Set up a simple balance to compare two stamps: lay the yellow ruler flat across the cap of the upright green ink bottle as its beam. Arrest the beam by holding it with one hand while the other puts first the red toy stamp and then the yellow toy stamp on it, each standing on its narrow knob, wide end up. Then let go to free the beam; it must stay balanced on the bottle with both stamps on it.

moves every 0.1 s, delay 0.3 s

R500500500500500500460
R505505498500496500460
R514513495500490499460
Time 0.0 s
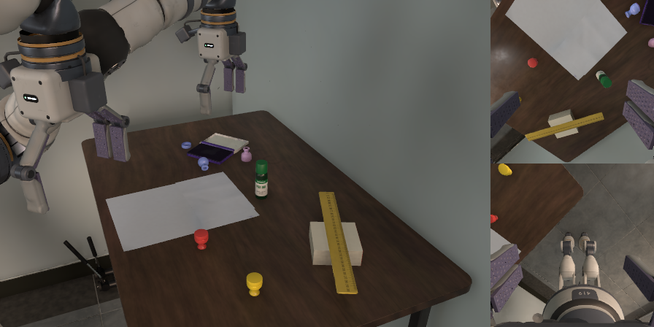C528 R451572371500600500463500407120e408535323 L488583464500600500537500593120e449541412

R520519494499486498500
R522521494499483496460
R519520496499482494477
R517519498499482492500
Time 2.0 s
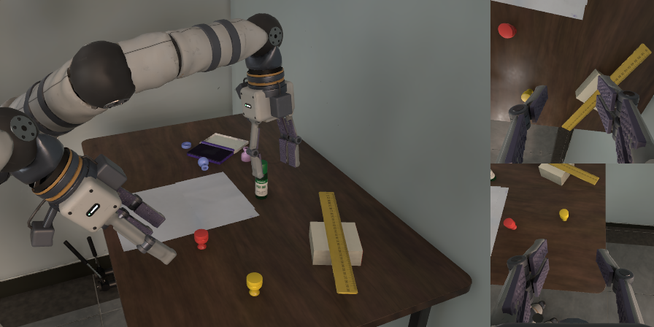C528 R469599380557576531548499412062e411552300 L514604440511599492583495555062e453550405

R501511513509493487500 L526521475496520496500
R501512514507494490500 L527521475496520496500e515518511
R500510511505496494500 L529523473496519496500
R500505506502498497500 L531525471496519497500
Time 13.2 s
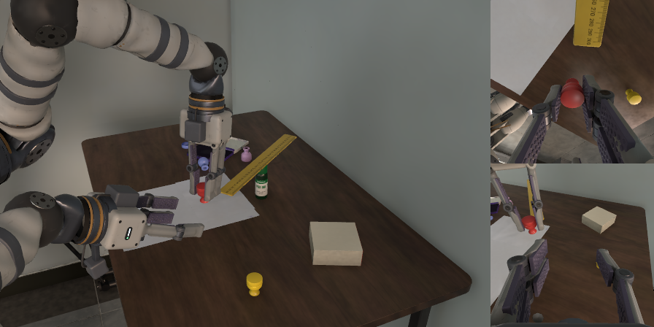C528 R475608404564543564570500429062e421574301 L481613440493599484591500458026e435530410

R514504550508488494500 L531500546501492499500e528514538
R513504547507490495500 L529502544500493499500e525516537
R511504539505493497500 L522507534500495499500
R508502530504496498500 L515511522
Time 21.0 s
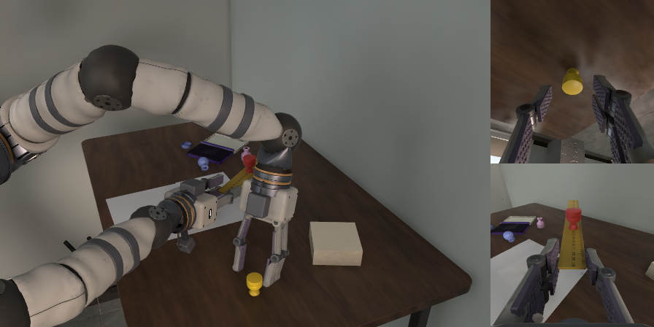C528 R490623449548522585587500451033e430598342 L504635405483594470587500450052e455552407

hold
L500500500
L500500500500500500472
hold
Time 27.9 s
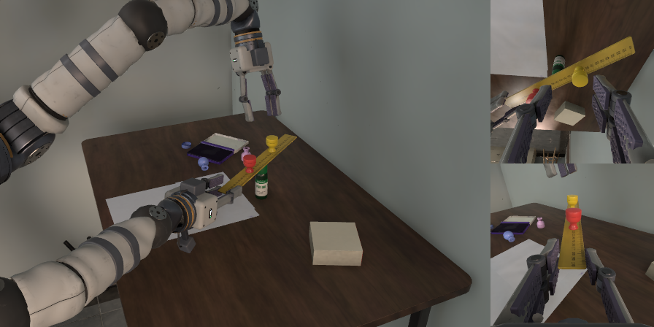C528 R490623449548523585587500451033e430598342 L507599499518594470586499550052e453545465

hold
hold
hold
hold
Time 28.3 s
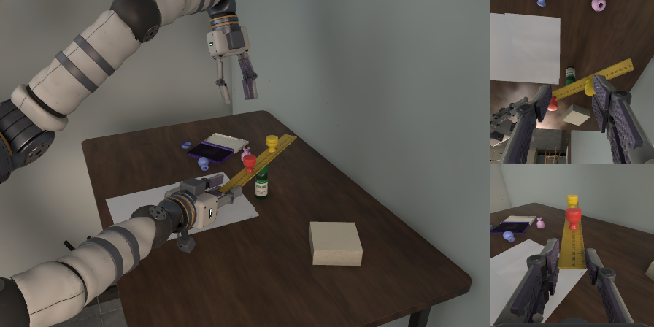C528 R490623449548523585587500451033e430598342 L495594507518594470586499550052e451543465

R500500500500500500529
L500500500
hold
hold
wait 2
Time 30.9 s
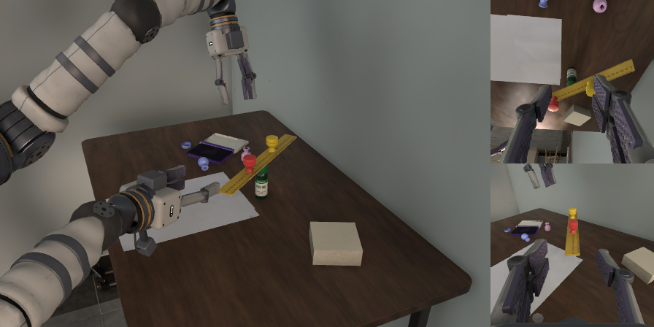C528 R478607428548523585587500451062e428588315 L495594507517594470586500550052e451543466

hold
hold
hold
hold
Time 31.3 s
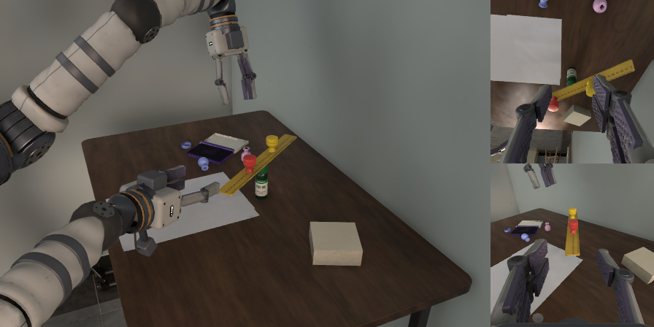C528 R478607428548523585587500451062e428588315 L495594507517594470586500550052e451543466

done
